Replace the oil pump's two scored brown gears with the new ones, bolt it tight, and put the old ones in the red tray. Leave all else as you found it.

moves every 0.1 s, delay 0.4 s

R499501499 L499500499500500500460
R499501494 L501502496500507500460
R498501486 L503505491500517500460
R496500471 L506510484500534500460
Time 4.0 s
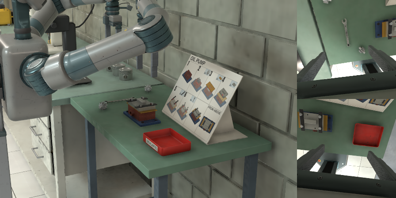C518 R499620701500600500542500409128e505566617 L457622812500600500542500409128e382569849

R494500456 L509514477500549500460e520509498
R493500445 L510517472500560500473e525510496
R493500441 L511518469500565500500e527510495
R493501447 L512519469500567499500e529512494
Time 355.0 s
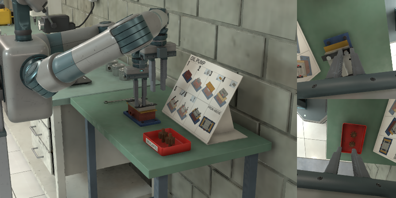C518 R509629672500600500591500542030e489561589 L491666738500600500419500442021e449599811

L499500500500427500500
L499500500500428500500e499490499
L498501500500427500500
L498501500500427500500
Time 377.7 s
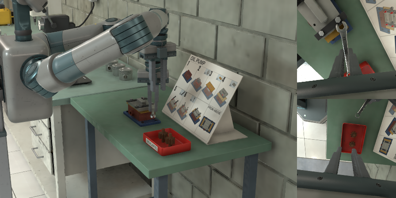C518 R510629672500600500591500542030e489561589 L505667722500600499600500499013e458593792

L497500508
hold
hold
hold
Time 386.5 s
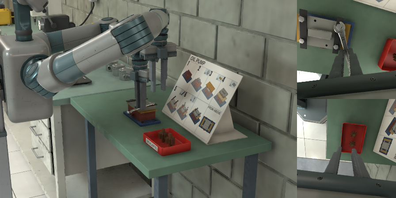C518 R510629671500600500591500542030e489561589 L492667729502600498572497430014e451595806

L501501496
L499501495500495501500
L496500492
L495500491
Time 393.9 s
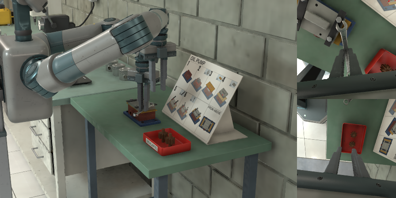C518 R510629672500600500591500542030e489561589 L495666722500600500590500457013e456594797

L473487518500514500500
L460493527500520500500
L452498533500524500500
L448500536500525501500
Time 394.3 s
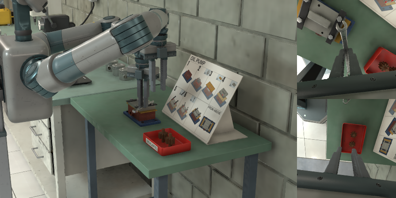C518 R510629671500600500591500542030e489561589 L494661723500600500590500455013e455591798

L447501537500526501500
L448502536500526501500
L452504533500525501500
L464508525501518501500
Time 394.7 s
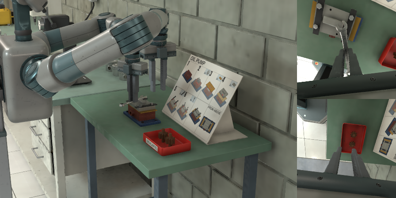C518 R509629672500600500591500542030e489561589 L477659734501600500573499431013e447589811

L478511515501510501500
L490515506
L496516501
L498515500
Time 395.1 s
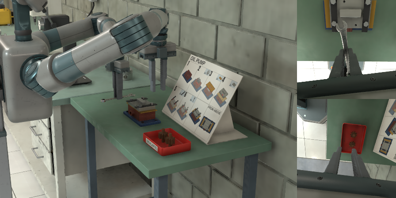C518 R509629672500600500591500542030e489561589 L463660744501600499554499416013e437592824

L499512500
hold
hold
hold
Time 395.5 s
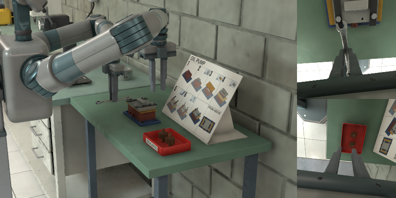C518 R510629672500600500591500542030e489561589 L461666745500600500551500414013e436595825

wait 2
L501501501500500499500
L503501502500499498500
L504501504
L504500505
L505500506
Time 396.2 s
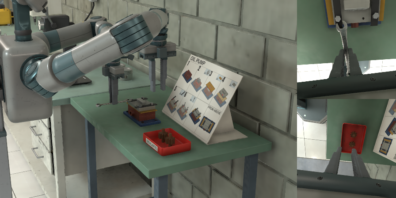C518 R509629672500600500591500542030e489561589 L461667745500600500551500414013e436596826

L507500507e497496502
L505501506
L503500504
hold
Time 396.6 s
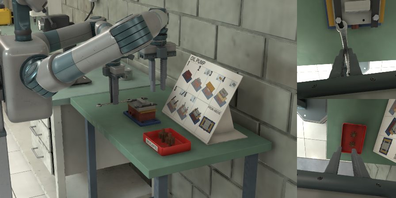C518 R509629672500600500591500542030e489561589 L462667746501600500552500415013e435596827

hold
hold
hold
hold
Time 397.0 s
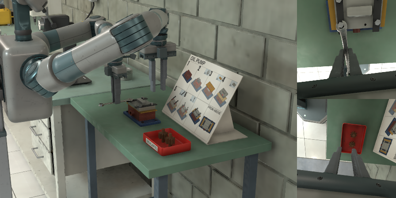C518 R509629672500600500591500542030e489561589 L464667748501600500552500415013e435595827

L498500503500505500500
L496501506500509500500
L494501510500516499500
L493501513500521499500
L493500515501524500500
L494500517501525500500
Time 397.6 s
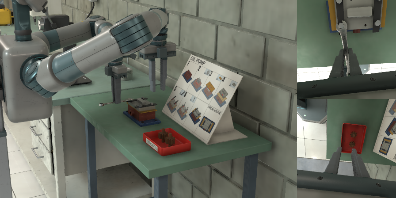C518 R509629672500600500591500542030e489561589 L464667749501600500548500413013e434596828

L495500517501525500500
L496501517501525499500
L498501518501525500500
L499500518501526500500
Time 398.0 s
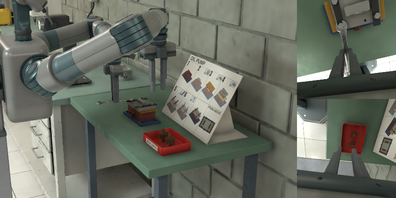C518 R509629672500600500591500542030e489561589 L462667753501600500525499403013e430597832

L500500518501526500500
L502501518501526499500
L503501518501525499500
L504501518501526499500
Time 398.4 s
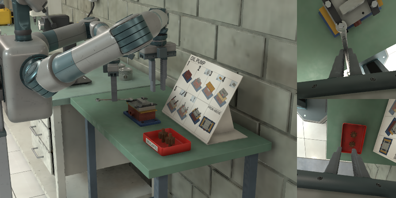C518 R509629672500600500591500542030e489561589 L461667758501600499499499400013e425599836

L506500518501526499500
L507500517501526499500e491499506
L508500517501526499500
L509500516501526499500
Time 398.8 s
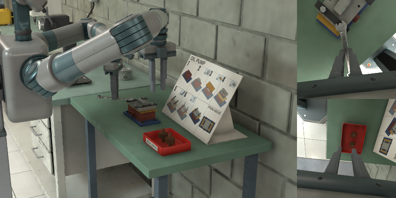C518 R509629672500600500591500542030e489561589 L462667763501600499471499404013e421600839

L511501516501526499500
L512501515501526499500
L514501515502527499500
L515501514502527498500
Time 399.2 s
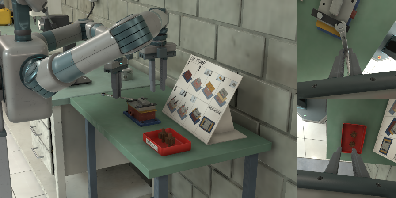C518 R509629672500600500591500542030e489561589 L464667768500600498444498417013e418601841

L516501513502527498500
L517500512501527498500
L518500511501527498500
L520500510501527498500e504497497
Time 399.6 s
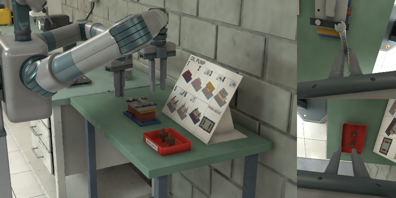C518 R509629672501600500591499542030e489561589 L467667772499600497423498436013e417602842

L521500509501527497500
L522500507501527497500
L522500506501527497500
L523500504501526496500
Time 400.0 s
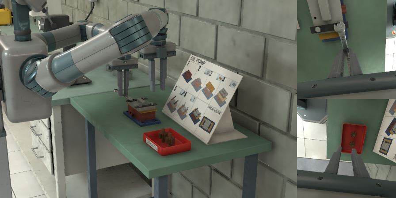C518 R509629672501600500591500542030e489561589 L472667776498600497406497465014e418603841

L524500503501526496500
L524500501501527496500
L525500499500527496500
L525500497500527496500
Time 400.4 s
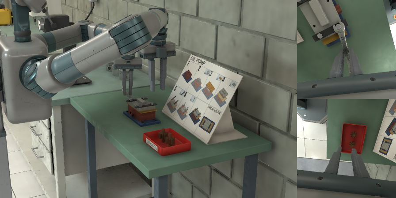C518 R509629672501600500591499542030e489561590 L476667777497600498401496491015e420603840

L526500496500527496500
L525500494500527495500e511497491
L523500493499523495500
L520500493499518495500
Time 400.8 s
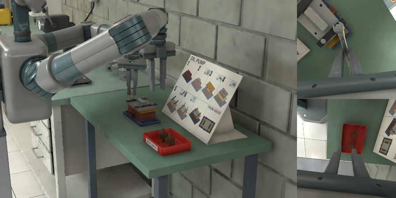C518 R509629672501600500591499542030e489561590 L481667778496600498402496519016e424604837

L517500494499512495500
hold
hold
hold
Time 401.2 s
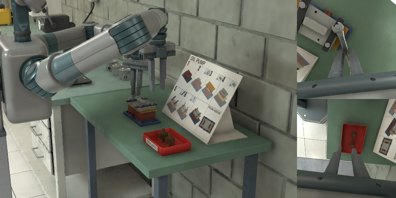C518 R509629672501600500591499542030e489561590 L486667777495600499411496545016e428604834

L510500496499499495500
L507500498499494495500
L504500499499490495500
L500500500499487496500
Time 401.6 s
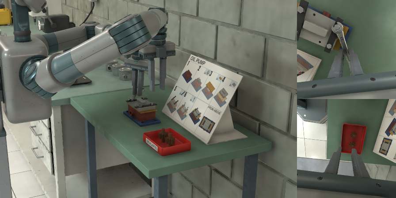C518 R509629672501600500591499542030e489561590 L487667777495600500414496550016e428604834

L498500500500487497500
L496500501500488498500
L496500503
L497500505
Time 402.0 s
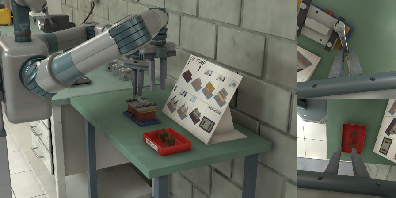C518 R509629672500600500591500542030e489561589 L487667777498600499408498538013e427604835

L499500508500498499500
L499500510
L499500510
L499500509
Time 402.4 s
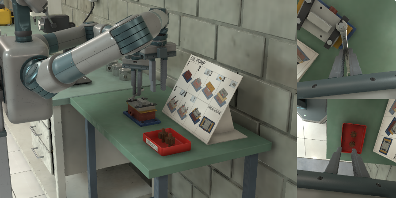C518 R510629671500600500591500542030e489561589 L486667778499600499405500531013e425604837

L499497506
L499493503
L500486501
L502483503500498500500
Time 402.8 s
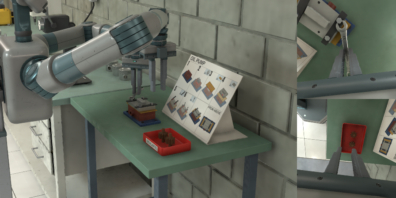C518 R509629672500600500591500542030e489561589 L486667781499600499405500530013e423604838

L509485510500489500500
L516491518500481500500
L517500519500479500500e501495499
L513507515500484500500e502501499
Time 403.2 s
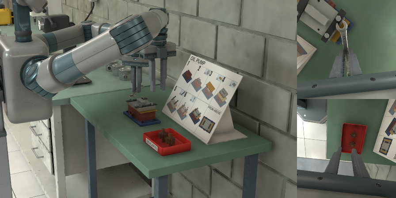C518 R509629672500600500591500542030e489561589 L486662783499600499404500529013e422602838

L507513508e501504500
L502515503
L500514501
L499511500
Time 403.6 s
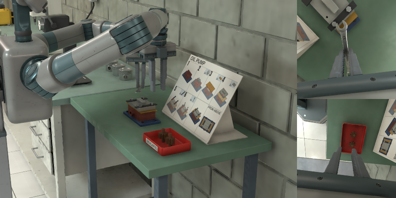C518 R509629672500600500591500542030e489561589 L492662788499600498400499508013e423601838

hold
L499503500
hold
hold
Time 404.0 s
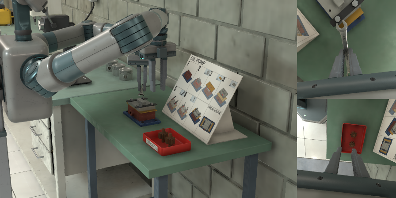C518 R509629672500600500591500542030e489561589 L492666789499600499400499506013e423603838

L499496500
L499492500
L499485500
L499482500
L500488500500501500500
L502498500500502499500
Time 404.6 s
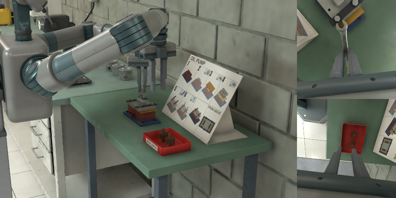C518 R509629672500600500591500542030e489561589 L492666789499600499400500506013e423603838

L502509500
L501514500500502499500
L499515500
L499512500
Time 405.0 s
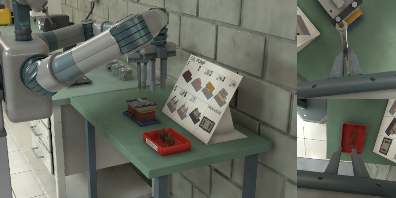C518 R509629672500600500591500542030e489561589 L492662789500600499400500507013e423601838

hold
L499503500
hold
hold
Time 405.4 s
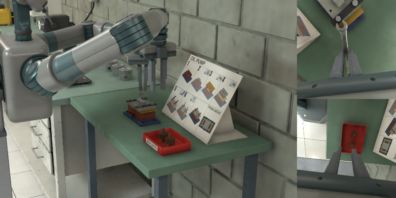C518 R509629672500600500591500542030e489561589 L493666789500600499400500509013e423604838

L499500499
L499500496
L499500494
L499500493
L500500493
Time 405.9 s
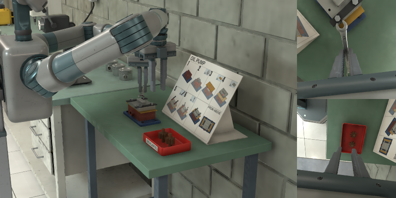C518 R509629672500600500591500542030e489561589 L493667789500600499400500509013e423604838

L500500491
L500500489
L500500487
L499501490
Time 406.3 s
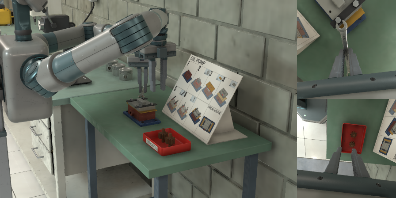C518 R509629672500600500591500542030e489561589 L493667788500600499400500508013e424604838

L499501494
hold
hold
L500500499500503501500
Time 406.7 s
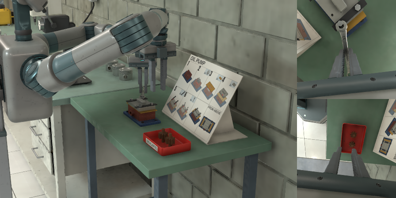C518 R510629672500600500591500542030e489561589 L494667785501600499400501508013e426604836

L503500499500507501500
L508500498500513501500e507497494
L511500497500518500500e508497493
L513500496500521499500
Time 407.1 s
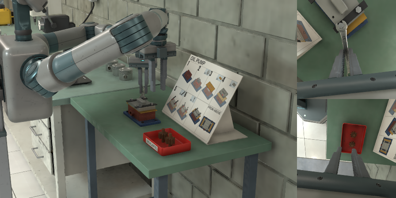C518 R509629672500600500591500542030e489561589 L494667784500600499400500510013e426604836

L513500495500521499500
L513500494500522499500
L513500493500522499500
L512500492499522499500
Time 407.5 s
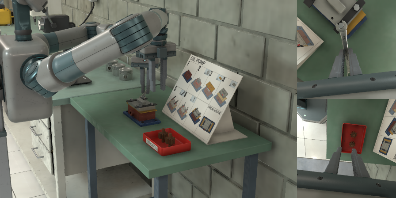C518 R509629672500600500591500542030e489561589 L497667784499600499404499526013e429604834

L512500492499522499500
L511500491499522499500
L511500490500522499500
L509500491500519499500
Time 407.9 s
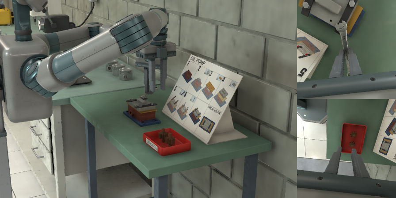C518 R509629672500600500591500542030e489561589 L502667782498600499415499552013e433604830

L507500492500515499500
hold
L502500496499505499500
hold
